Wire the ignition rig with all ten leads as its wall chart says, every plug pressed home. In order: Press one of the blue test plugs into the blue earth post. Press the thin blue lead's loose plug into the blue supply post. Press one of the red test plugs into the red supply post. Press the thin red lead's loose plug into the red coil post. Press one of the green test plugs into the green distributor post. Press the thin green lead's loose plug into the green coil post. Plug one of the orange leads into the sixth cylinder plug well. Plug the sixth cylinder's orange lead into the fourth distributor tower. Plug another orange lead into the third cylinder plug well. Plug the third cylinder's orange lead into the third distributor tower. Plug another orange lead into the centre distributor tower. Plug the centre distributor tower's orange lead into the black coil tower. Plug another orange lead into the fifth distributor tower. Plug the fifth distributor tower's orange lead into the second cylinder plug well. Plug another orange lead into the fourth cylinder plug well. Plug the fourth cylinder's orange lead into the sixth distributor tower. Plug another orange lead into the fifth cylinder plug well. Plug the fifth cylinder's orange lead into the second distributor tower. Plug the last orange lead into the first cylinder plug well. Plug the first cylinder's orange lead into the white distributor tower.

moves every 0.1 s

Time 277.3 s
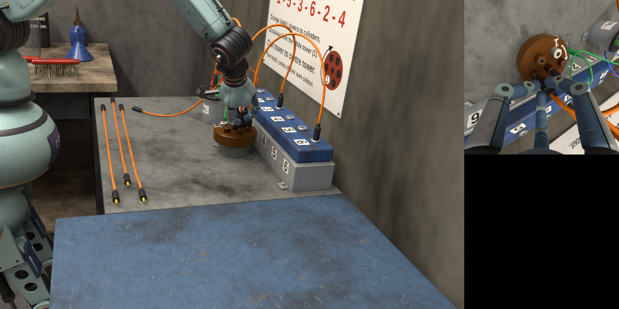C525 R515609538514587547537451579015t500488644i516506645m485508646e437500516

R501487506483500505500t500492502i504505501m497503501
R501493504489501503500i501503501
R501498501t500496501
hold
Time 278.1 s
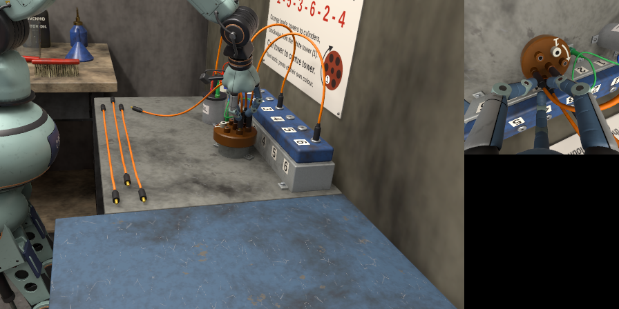C525 R515606539510594532540467586018t500484646i516509646m485508647e436498521

Rt500504500i496498500m505497500
Rt500504500i496498500m505497499
Rt500504500i496498500m505497499
Rt500504500i496498500m505497500
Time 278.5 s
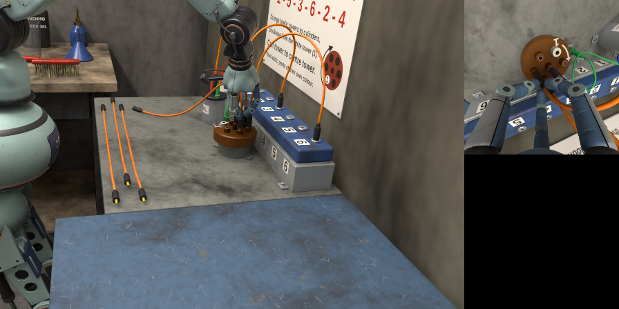C525 R515606539510594532540467586009t500488646i512507647m490505647e436498521

Rt500504500i500501500m500501500
Rt500502499i496498498m504498498
Rt500506497i490495495m510495495
Rt500510495i485491492m515491492
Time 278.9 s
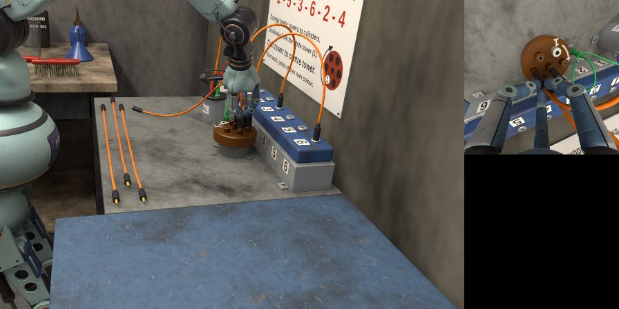C525 R515606539510594532540467586006t500490646i512506647m491505647e436498521

Rt500510495i484491491m516491491
hold
Rt500509495
hold
hold
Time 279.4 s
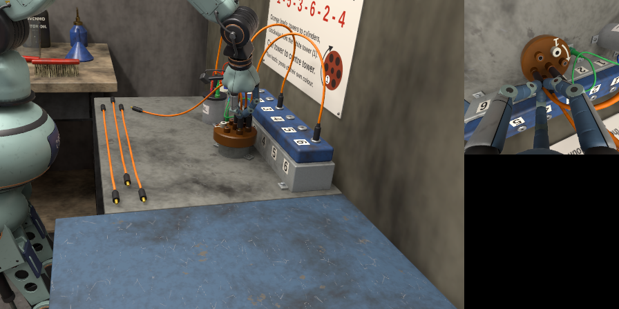C525 R515606539510594532540467586004t500492646i511505647m492504647e436498521

hold
hold
R500501500
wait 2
R500504499
R499507498
R499509498
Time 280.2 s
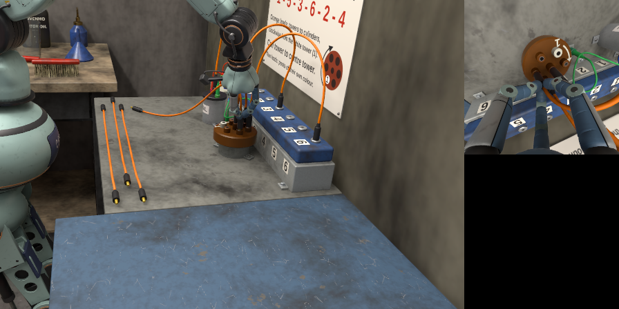C525 R515606538510594532540467586003t500492645i511505647m492504647e436498521

R500512499
R500514500
R500514500
hold
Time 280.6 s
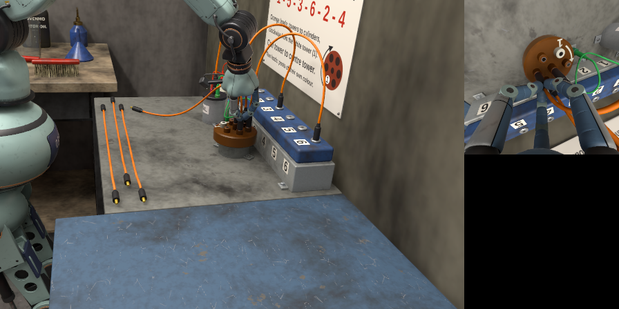C525 R515608538511594532540466585003t500494644i511507646m492505647e437499521

R499513501
hold
hold
R499507501t500504498i486491493m512492492
R499503501t500498500i493495496m505496496
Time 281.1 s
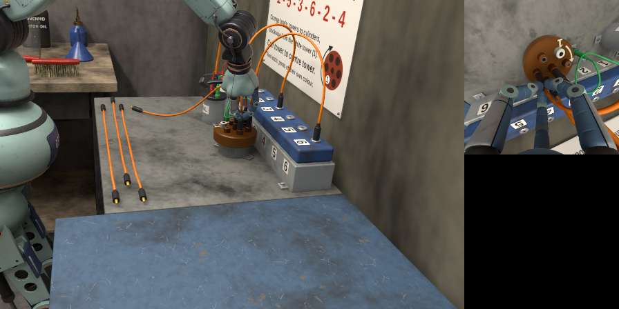C525 R515608538511594532540466585003t500494644i511507646m492506647e437499520

R500503501t500487502i504502499m493503499
Rt500485502i508504500m490505500
Rt500485503i509505501m489506501
Rt500493501m493504501
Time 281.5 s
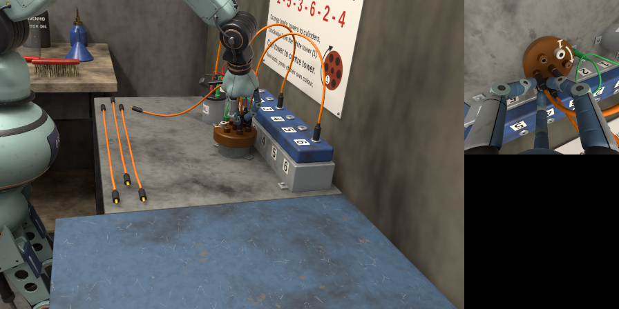C525 R515609538510594532540467585023t500480646i517510646m484509646e437499521

Rt500498500i502501500m498502500
hold
Rt500501500
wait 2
R498497495500499500500t500502499i498499499m502498499
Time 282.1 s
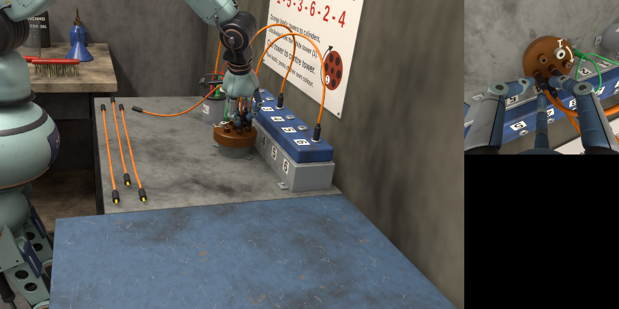C525 R515609538510594532540467586028t500479647i519511646m481511646e437499521

R495493488500499501500t500506498i493496497m507496497
R488488481501499502500t500502499i498499499m502498499
R481485477502498504500t500505498i494497498m506497498
R469486480503496506500t500497501i503502502m497502502
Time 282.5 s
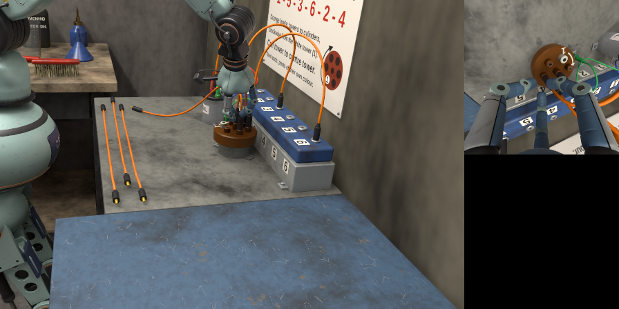C525 R510604531507594534539467586018t500482645i515509644m486508645e434495517

R457491487503495507500
R451496498503494508500
R450501509504494509500
R452504518504494509500
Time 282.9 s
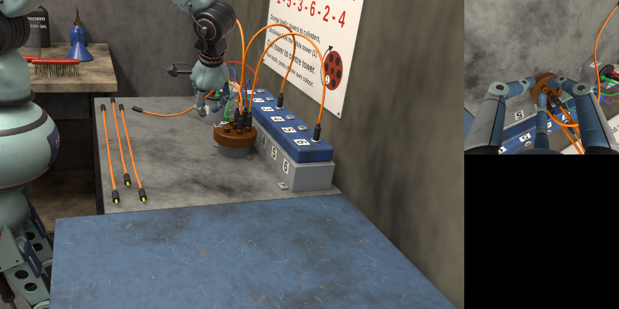C525 R492601528495592538536466587024t500480646i517510646m483510646e426488515

R454504525504494509500
R457503529503494509500
R459502532503494509500
R461502535504495509500
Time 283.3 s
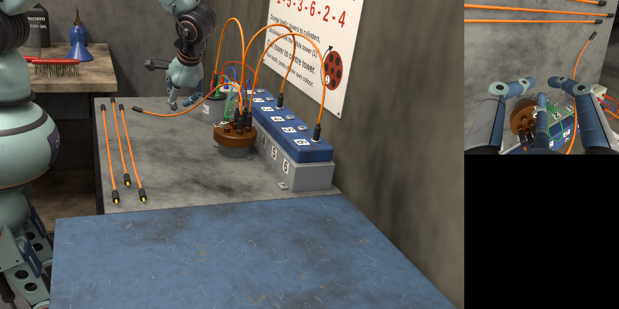C525 R470602542479588542532466588025t500480646i518510646m483510646e422484520

R463501537504495509500
R465501539504494508500
R467501540504494508500
R469502541504495509500
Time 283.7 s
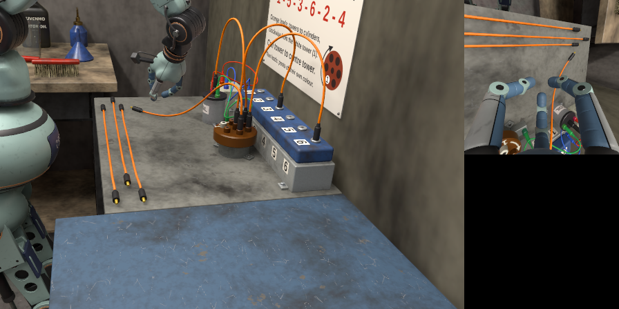C525 R454603559465582544529465589025t500480646i518510646m483510646e420483527

R471504543504495509500
R475506544505495508500
R478508546505495508500
R483510547504495508500
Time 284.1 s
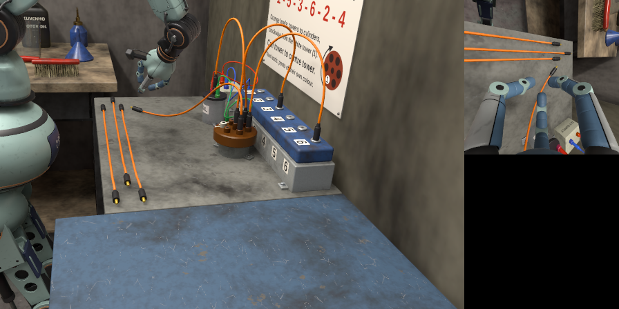C525 R444604576453575546527463589025t500480646i518510646m483510646e423487537

R487513549504494509500
R491517549505495508500
R494522547505496508500
R495531541504496507500
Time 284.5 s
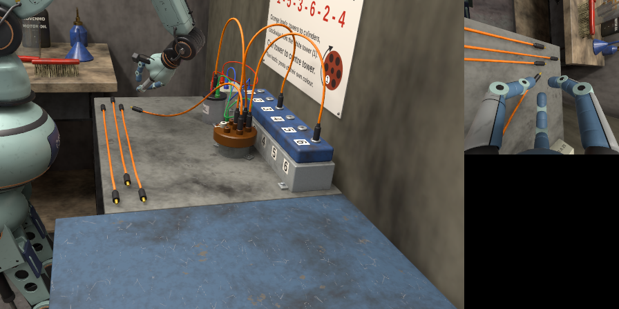C525 R437612600439565546524461589025t500480646i518510646m483510646e431498550

R495538534503496506500
R496537523503497505500
R496531513502498503500
R497523506
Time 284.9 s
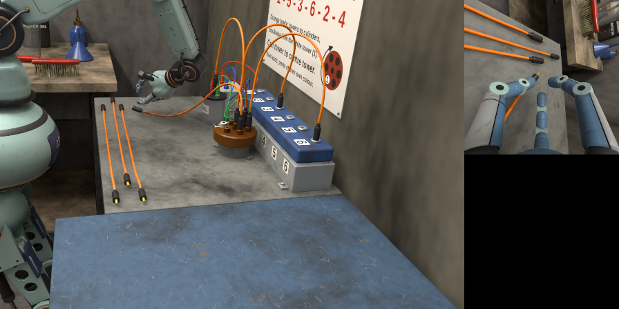C525 R435627611431558544523459589025t500480646i518510646m483510646e439515560

R498514502501500500500
R500507500
hold
R500500500
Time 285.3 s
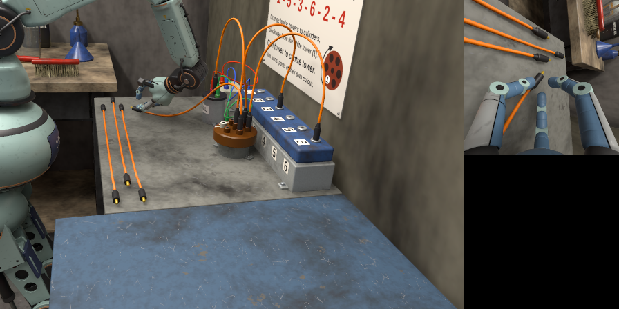C525 R435631611431558544522459588025t500480646i518510646m483510646e440518561

hold
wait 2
R497502502
R494505504500500501500
R493509504
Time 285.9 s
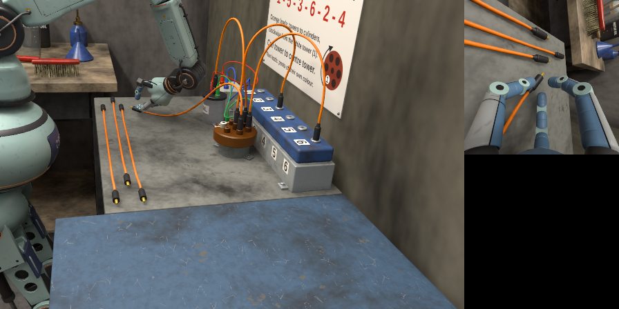C525 R433631612431557544523459588025t500480646i518510646m483510646e440519562

R495511503
R497511501
R499509500
R500505500
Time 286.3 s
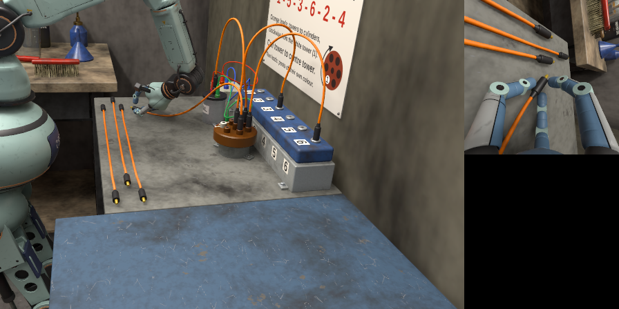C525 R432635613431557544523459588024t500481645i518510646m483511646e441522563

Rt500502501i496498500m503497500
hold
Rt500502501i496498500m503496500
Rt500497501m499498500
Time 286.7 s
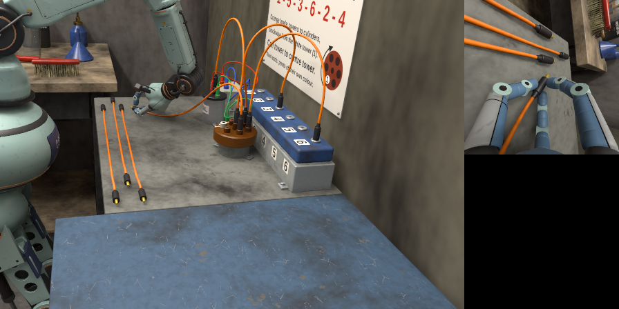C525 R432636613431557544523459588018t500485645i515509646m486510647e441522563

Rt500502499i495497497m505495497
Rt500507497i489494494m511491493
Rt500510495i486492491m515489491
Ri490494494
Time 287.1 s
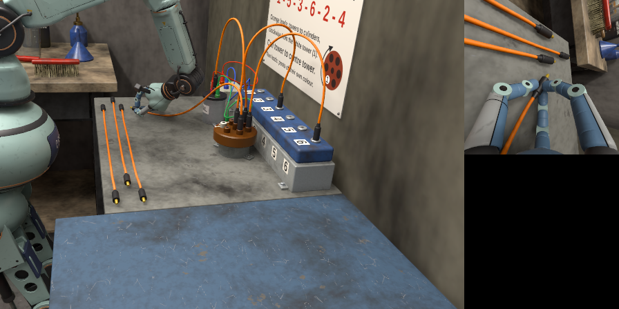C525 R432636613431557544523459588010t500486645i508505643m488510645e441522564

Rt500510496
Rt500509496
Rm512489492
R500501501
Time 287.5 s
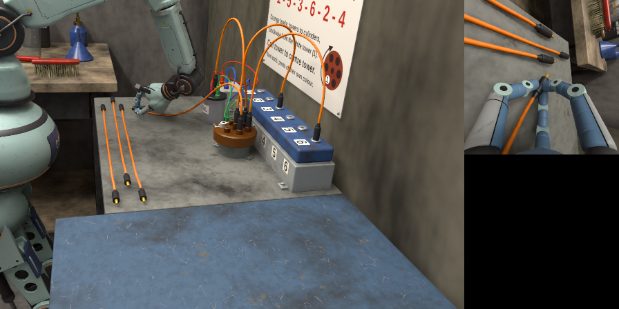C525 R432636613431557544523459588009t500486645i508504643m489510645e441522564

R500497501
R500492501m511488493
R500484500t500508496i495497497m508489494
R500480499t500506498i497499499m506490496
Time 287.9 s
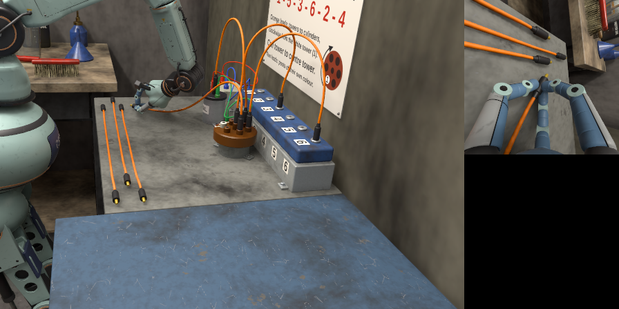C525 R432632613431557544523459588009t500486645i507504643m489510646e440519563

R500486500
Rt500507497
R500500500i498499499
hold
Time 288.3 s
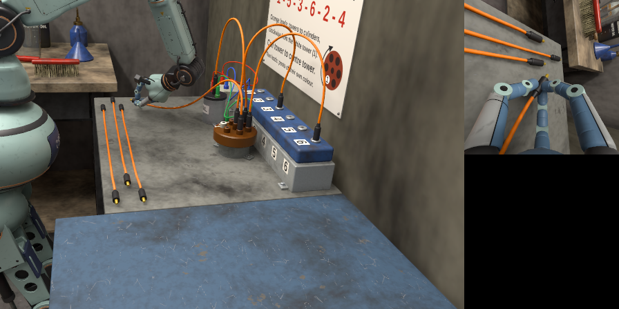C525 R432629613431557544523459588009t500485646i507504643m488509646e438516562

hold
hold
hold
R500493500499500499500
R501485500498501497500
